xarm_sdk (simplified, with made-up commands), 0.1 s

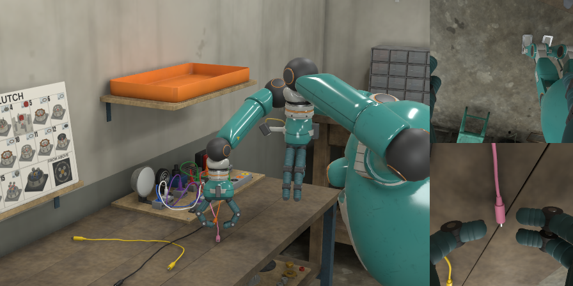R 503 6 37, -4 15 -99, -97 -23 1, 27, tips 0 -23 129, 12 21 130, -12 21 130. L 233 371 325, 0 0 -100, 0 -100 0, 126, tips 0 75 145, 12 -74 147, -12 -74 147. Base. Camera 77 1616 752, 25 -93 -26, -97 -26 0
right.set_servo_cartesian([503.3, 5.6, 36.6, 179.5, 8.9, -76.8])
right.set_gripper_position(182)
right.move_thumb(0.0, -22.7, 129.5)
right.move_index(11.5, 21.5, 130.5)
right.move_middle(-11.5, 21.4, 130.4)
left.set_servo_cartesian([232.5, 370.7, 325.0, 180.0, -0.1, 0.0])
left.set_gripper_position(850)
left.move_thumb(0.0, 75.1, 145.4)
left.move_index(11.5, -74.0, 146.6)
left.move_middle(-11.5, -74.0, 146.6)
base.move(0.0, 0.0, 0.0)

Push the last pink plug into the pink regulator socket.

right.set_servo_cartesian([502.8, 3.1, 18.5, 179.6, 8.9, -76.7])
right.set_gripper_position(181)
right.move_thumb(0.0, -23.4, 129.7)
right.move_index(11.5, 22.2, 130.5)
right.move_middle(-11.5, 21.2, 130.2)
left.set_servo_cartesian([232.6, 370.3, 325.2, 180.0, -0.1, 0.0])
base.move(0.0, 0.1, 0.0)
